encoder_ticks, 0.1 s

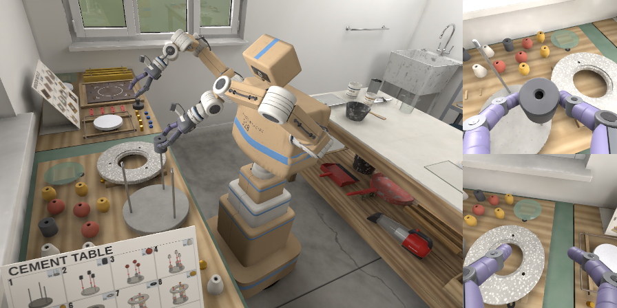R joints 154 57 -118 110 -70 -1 -129, 509 -381 1107, 77 1 -64, 1 -100 0, 70, tips 0 -44 146, 0 43 146. L joints 135 2 -105 92 -58 -6 -107, 526 -22 1059, 71 -30 -64, -39 -92 0, 41, tips 0 28 146, 0 -29 146. Torso joints 380. Base. Camera 805 804 1634, -48 -66 -59, -84 54 8
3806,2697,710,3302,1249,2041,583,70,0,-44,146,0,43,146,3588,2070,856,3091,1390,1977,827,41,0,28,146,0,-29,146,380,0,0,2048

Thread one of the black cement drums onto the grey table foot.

3806,2697,710,3303,1249,2041,583,70,0,-44,146,0,43,146,3544,2066,835,3128,1407,1913,847,26,0,7,138,0,4,134,380,0,0,2048
